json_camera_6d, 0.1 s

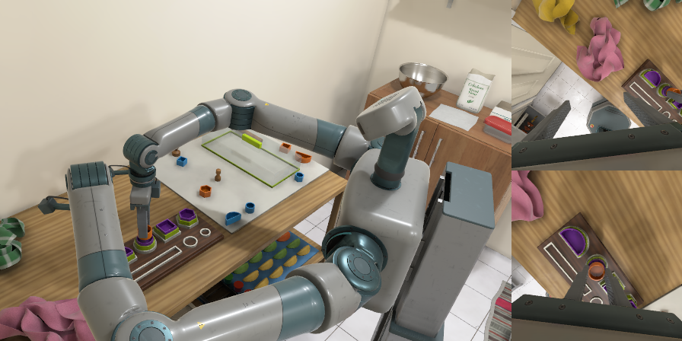R -313 161 1325, -11 81 58, -5 -59 81, 38. L -325 230 997, -10 81 58, -13 -59 80, 128. Base. Camera 1023, 11 -81 -58
{"right": {"position": [-0.313, 0.161, 1.325], "rotation": [-0.992, -0.058, -0.109, -0.055, -0.585, 0.809], "gripper": 0.038}, "left": {"position": [-0.325, 0.230, 0.997], "rotation": [-0.986, -0.008, -0.165, -0.129, -0.586, 0.800], "gripper": 0.128}, "base": [0.000, 0.000, 0.000]}

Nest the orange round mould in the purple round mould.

{"right": {"position": [-0.314, 0.163, 1.328], "rotation": [-0.992, -0.059, -0.110, -0.055, -0.584, 0.810], "gripper": 0.028}, "left": {"position": [-0.326, 0.231, 0.997], "rotation": [-0.986, -0.008, -0.165, -0.129, -0.585, 0.800], "gripper": 0.128}, "base": [0.000, 0.000, 0.000]}
